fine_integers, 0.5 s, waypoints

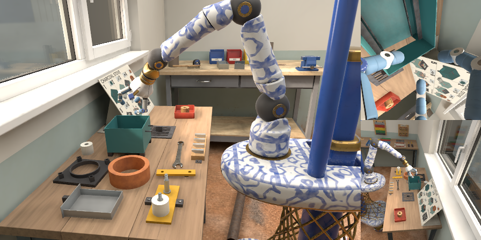R 593 -89 189, 54 -31 -78, 58 -54 61, 60, tips 0 -37 139, 33 19 140, -33 19 140. Base. Camera 251 930 523, 13 -92 -36, -99 -13 -2
59349,-8877,18881,23112,10758,5126,5954,0,-3728,13911,3314,1850,13974,-3278,1935,13977,0,0,0

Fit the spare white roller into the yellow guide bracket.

68914,5479,17163,21753,14109,3085,5950,0,-3735,13909,3303,1852,13981,-3267,1937,13985,-2,22,2
